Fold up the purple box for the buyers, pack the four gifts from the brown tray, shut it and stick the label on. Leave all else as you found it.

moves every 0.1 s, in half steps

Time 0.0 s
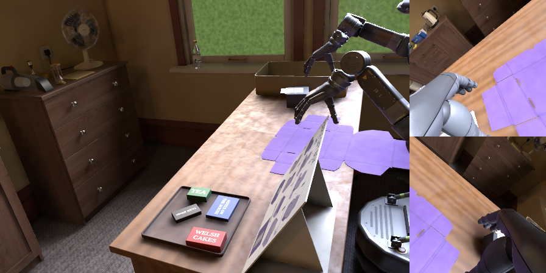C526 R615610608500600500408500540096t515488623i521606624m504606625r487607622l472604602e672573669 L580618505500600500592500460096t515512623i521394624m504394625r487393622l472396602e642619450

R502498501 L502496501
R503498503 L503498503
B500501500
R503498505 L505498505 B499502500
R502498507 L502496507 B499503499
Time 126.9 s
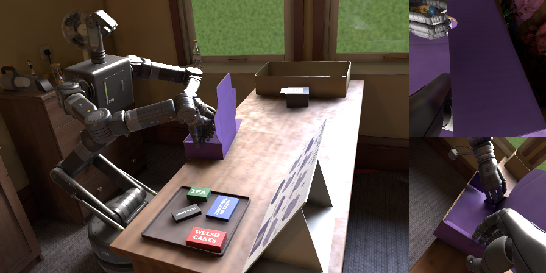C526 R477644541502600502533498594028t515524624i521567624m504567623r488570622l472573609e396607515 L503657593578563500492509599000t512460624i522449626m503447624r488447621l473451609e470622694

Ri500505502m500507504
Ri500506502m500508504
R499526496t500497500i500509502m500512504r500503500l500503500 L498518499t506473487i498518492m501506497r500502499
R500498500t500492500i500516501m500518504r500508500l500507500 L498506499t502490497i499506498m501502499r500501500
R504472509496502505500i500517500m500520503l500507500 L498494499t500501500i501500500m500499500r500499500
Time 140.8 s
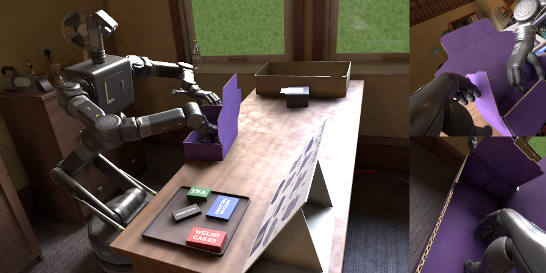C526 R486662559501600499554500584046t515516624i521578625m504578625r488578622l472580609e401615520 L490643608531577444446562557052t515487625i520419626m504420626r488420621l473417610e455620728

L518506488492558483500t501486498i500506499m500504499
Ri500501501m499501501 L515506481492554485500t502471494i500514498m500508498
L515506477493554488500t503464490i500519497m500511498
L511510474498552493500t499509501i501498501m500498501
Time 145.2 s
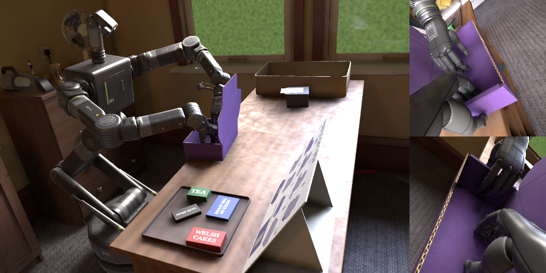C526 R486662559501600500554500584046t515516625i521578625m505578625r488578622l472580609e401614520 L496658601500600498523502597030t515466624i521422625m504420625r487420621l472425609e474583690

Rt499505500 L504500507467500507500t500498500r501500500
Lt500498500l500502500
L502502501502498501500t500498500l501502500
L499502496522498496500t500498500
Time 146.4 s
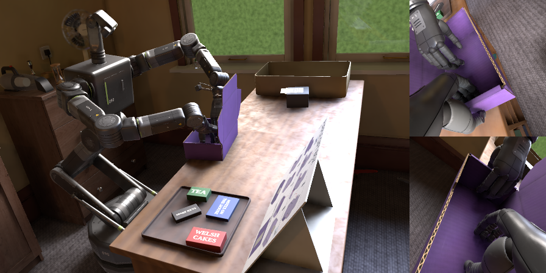C526 R486662559501600500553499584047t515516624i521578625m504578625r488578622l472580609e401614520 L497659601504599516522483596020t515459623i521426624m504423624r488422622l472425609e474577680

Ri500500501 Lt504471484r500505499
Rm500500501 Lt504472485i500514497m500507499r500504500l500502500
Lr500504500
L497496489493500502500t502486494i500506499m500502500r500501500l500501500
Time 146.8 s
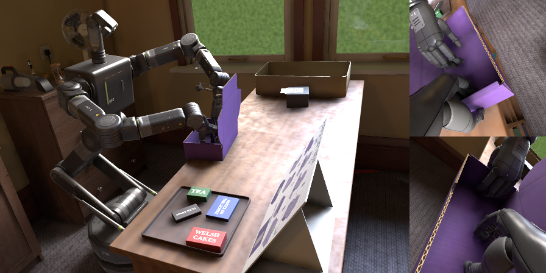C526 R486662559501600500553499585047t515514624i521576625m504577625r488578622l472580609e401614520 L497660602504598517522482596009t516454621i521432624m504429623r488427621l472426609e474577680

Rt500507500i501502500m500501500 L496494484482500505500t500502500i500498500m500498500r500498500l500498500
L495492482478500506500t500503500i500496500m500496500r500496500l500497500
Rt500508500 L496492484482502503500t500501499i500494500m500495500r500496500l500496500
Ri500502501 L496492484i500497500m500498500r500498500l500498500
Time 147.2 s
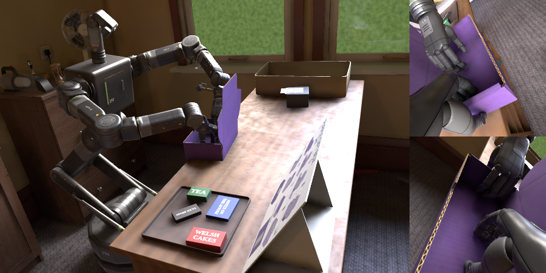C526 R486662559501600500554500584047t515515624i521577625m504578625r488578622l472580609e400614520 L497659600501600506523494597021t516464623i521429624m504426623r488425621l473424609e474580684

L496494484504500499500i500501500m500501500r500501500l500501500
Ri500502501 L498496485516500496500t500492498i500503500m500503500r500503500l500503500
Rt500507500 L498496485521500493500t500489497i500504500m500504500r500504500l500504500
L497496487516500494500t500487496i500504500m500504500r500504500
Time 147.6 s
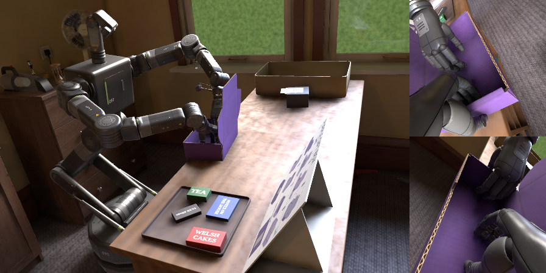C526 R486662559501600500554499584047t515516624i521577626m504578625r488578622l472580609e400614520 L496659599503599515523485596023t516467624i521431624m504428623r488426621l473425609e474577679

Rt500507500 L498494491509500498500t500485495m500505500r500504500
L498494491t500483495r500503500
Lt501483494
Lt501482494
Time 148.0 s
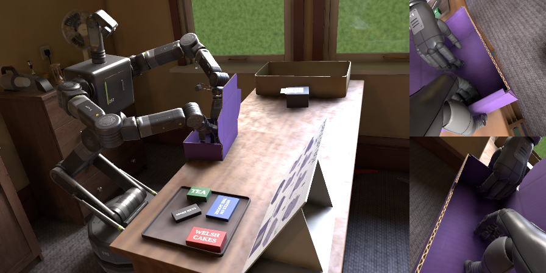C526 R486662559501600500554500584047t515516625i521577626m504578625r488578622l472580609e401614520 L497659600504598520522480595017t515465624i521434624m504433623r488431621l473427609e473576676

Lt501481493
L497494489498500499500t500497499i500498502m500500502r500502501l500504500
Ri500503500 L497494489t499502500i500500502m500502502r500503501l500505500
L498494491501500498500t499503500i500501501r500504501l500505500
L499494496t500501500i500505500m500505500r500505500l500505500
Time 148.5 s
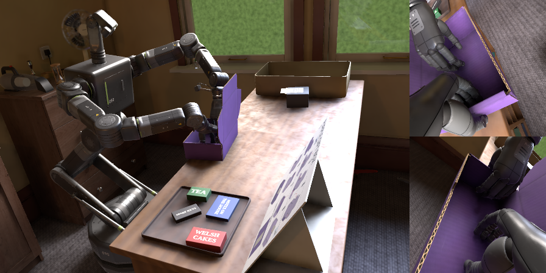C526 R486662559501600500554500584046t515516625i521578626m504578625r488578622l472580609e400614520 L496659599504598520522480595020t515468625i521433626m504434625r488433622l473431609e473576676

L500494500i500506500m500505500r500505500l500505500
Rm500499500 L501496504t500499500m500505500r500505500l500505500
Ri500501500 L501498504i500505500m500505500r500505500l500504500
L501498504i500506500m500505500r500505500l500504500
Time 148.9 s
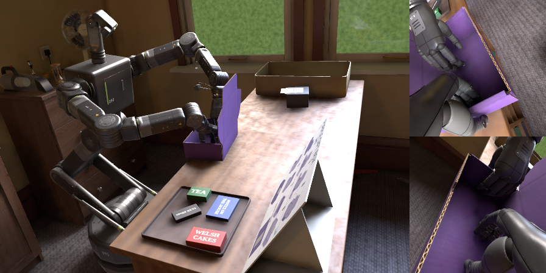C526 R486662559501600500554500584046t515517625i521579625m504578625r488578622l472580609e401614520 L497658599505598520522479595014t515469625i521439626m504440625r488439622l473437609e473575676

L501498504i500506500m500505500r500505500l500504500
Rt500505499 L501498504499500502500i500506500m500500499r500501500l500504500
L502500507498500501500t500498499i500502499m500502499r500502499l500506500
Ri500500501m501499500 L502500507496500501500t501488497i500506498m500505498r500504498l500506500
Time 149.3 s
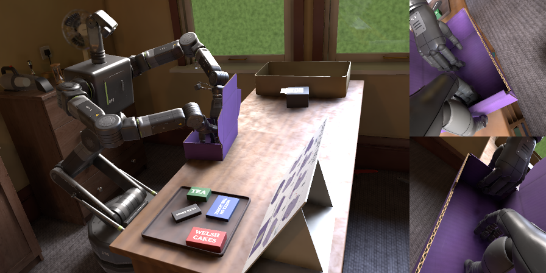C526 R486662559501600500553500585046t515516624i521579625m504578625r488578622l472580609e401614520 L496658600505598519522480595012t515468624i521443626m504441626r487440623l473442609e473575677

L502500507493500502500t503476491i499513494m501509497r500505498
Rt500505500m501499500 L504498509484500504500t504466484i499520491m501512495r501506497l501503499
L503496511475498508500t505466483r501506498l501504499
Rm499500500 L503496513467498507500i498518491m500511495r501505498
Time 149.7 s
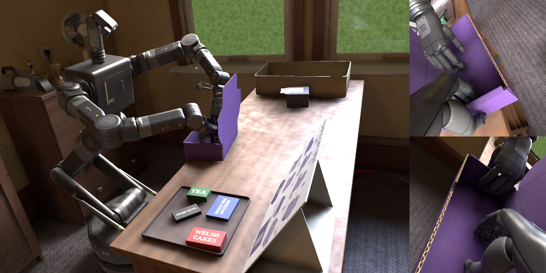C526 R486662559501600501553499585046t515517624i521579626m505577625r488578622l472580609e400614520 L497658600502600509524491597004t515464623i524446625m504443625r488442621l473443610e474579683

Ri500499499 L503496513462498508500
Rt500504500 L505496512462498508500l501506498
L507498512467498507500i499519491l502508498
L506498508478496504500
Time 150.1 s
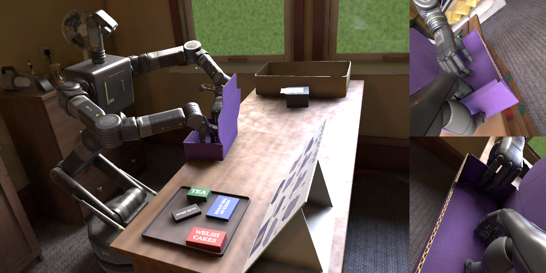C526 R486662559501600500553500585046t515517624i522579625m504577625r488578622l472580609e401614520 L496658601496599486525515596003t514462623i519445625m503443626r488441622l471439611e474589695

Rt500504501i499498501 L507496506t505470485l503510497
Rt500503501
Rm500501501
L506496502500494500500
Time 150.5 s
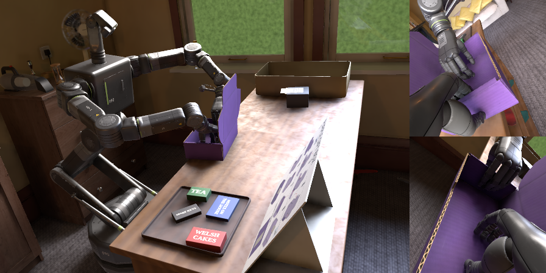C526 R486662559501600500553500585046t515517625i521579626m504578625r488578622l472580609e401614520 L496658601495598482525518595003t514462623i518445625m503443626r488441622l471439611e474591697

Ri499498500 L506498502507494498500
Ri499498500 L504500499514496494500
Rt501502500 L503504497527496491500
Ri500498500 L504508495536494491500
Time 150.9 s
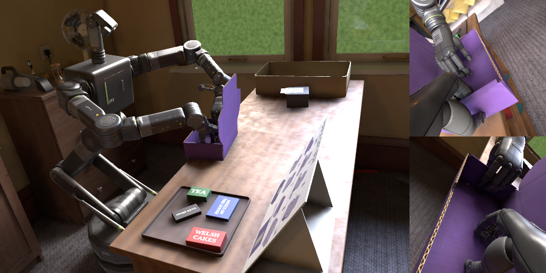C526 R486662559501600500553500585046t515517625i521578626m504578625r488578622l472580609e401614520 L496658601498600493525507597003t514462623i518445625m503443626r488441622l471440610e474586692

L504510495540494490500
R495518496i500498500m501500500 L505510497536496489500
R497482497 L504510499522496494500
R496442499 Lt505467484r500503499l502504498
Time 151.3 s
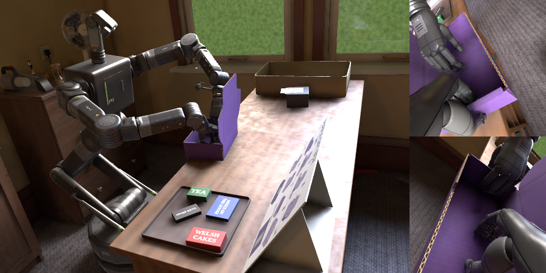C526 R485662559500600500553500585044t515518625i521578626m504578625r488578622l472580609e401614520 L496658600504599515524484596004t514464623i518446624m503445625r488444621l472445609e474577680

R499402502t501499500 L505506505502496499500
R496392501t500498500i500501500m499500500 L500504508502498499500l499500500
R488400491502502501500e495450486
R477416479504508501500t499498500
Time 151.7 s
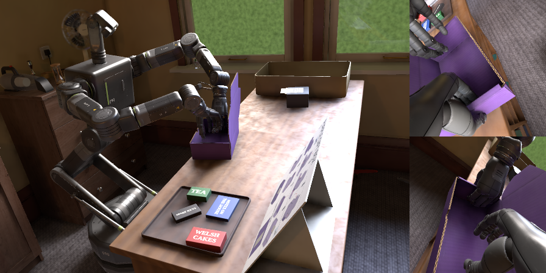C526 R485642558500600500554499584045t516517625i521577626m504578625r488578622l472580609e400605518 L497658600504599517523483596004t515464623i518446625m503445625r488445621l472447608e474576680

R459438460506522500500 L499506504
R444458441511532499500
R433472428513538497500
R429476425515538498500
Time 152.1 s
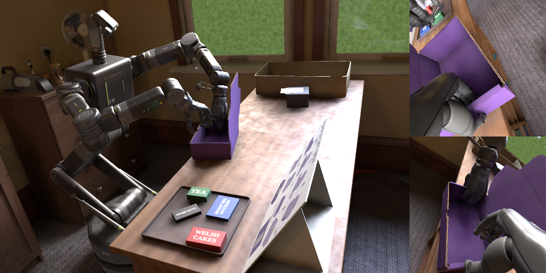C526 R475632548502600506569494572046t515516625i521577626m504578625r488578622l472580609e386603508 L497658600504599517522483596004t515464623i518446625m503445625r488445621l472447608e474576680

R427478426515540498500e393494452 Li502519491r500500501
R430478429515538500500
R429476427513538499500
R429476427513538499500 Li500518492r500502499l499501500
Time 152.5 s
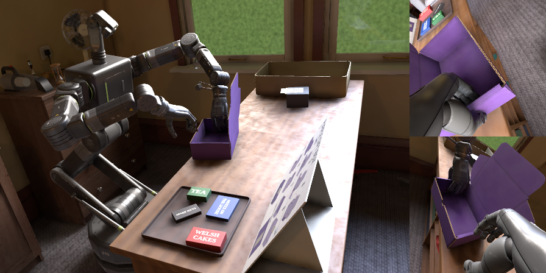C526 R461627532506599515586487550046t515516625i521577626m504578625r488578622l472580609e364601499 L497658600504599516522483596004t515464623i520446625m503445625r488444622l472447608e474576680

R427476426513538497500
R435480434513534499500
R459486460508522500500 Li503520490r500501500l500501500
R487496488
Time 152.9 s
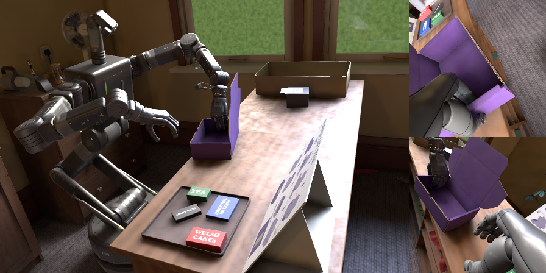C526 R449624520512597521594482528046t515516625i521577626m504578625r488578622l472580609e345600497 L497658600504599517522483596004t514464623i517446625m503445625r487445621l471448609e474576680

hold
Lt504466483i501518492r500502500l500502500
hold
hold
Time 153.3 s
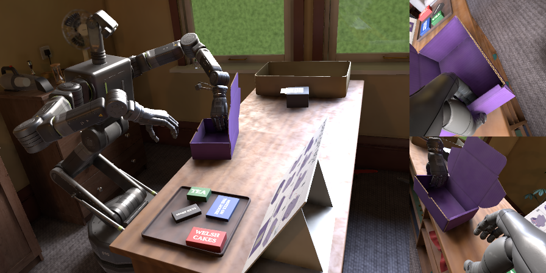C526 R448624520512597522595483527046t515516625i521577626m504578625r488578622l472580609e345600497 L497658600504599517522483596004t514464623i516446624m503445625r487445622l471448609e474576680

Li503521490r500503499l501501500
R501496504
Lt504466483i502520491
Li500517492
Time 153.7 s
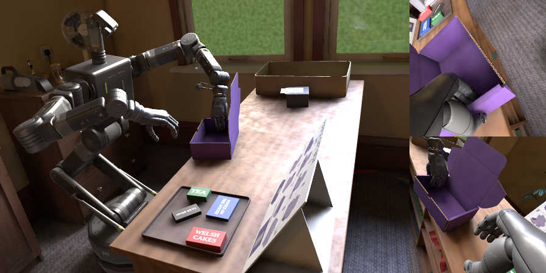C526 R448623520512597522595483527046t515516625i521577626m504578625r488578622l472580609e346600497 L497658600505599517522483596004t515464623i521446625m503445625r487445622l472448609e474576680

Li499516493l499500500
Lt502466483i498515493
L497504503501508502500i497514494
L500502500501518502500
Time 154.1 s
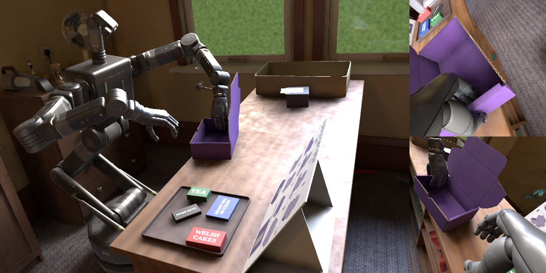C526 R448623520512597522595483527046t515516625i521577626m504578625r488578622l472580609e346600497 L497658600504598517526483595004t516464623i522445625m503445625r487446622l472448609e474577679

L502502499500526500500
L501502498500528500500i499518492l501500500
L499502502500522500500
Lt499468484i497518493m501508496r501504498
